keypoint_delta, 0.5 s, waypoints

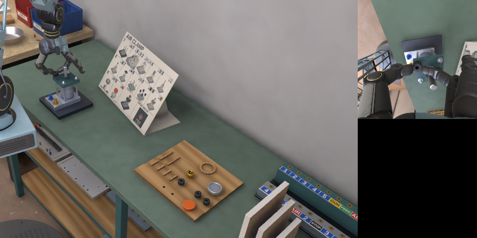R -432 1024 1579, -1 100 0, 86 1 51, 17, tips 0 -21 158, 30 112 167, 0 19 160, -30 108 169. Camera 1187, 6 61 79, 100 -10 0

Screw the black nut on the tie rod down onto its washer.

R500500500505500485494501511t500498500i500503498m500501500r500502499
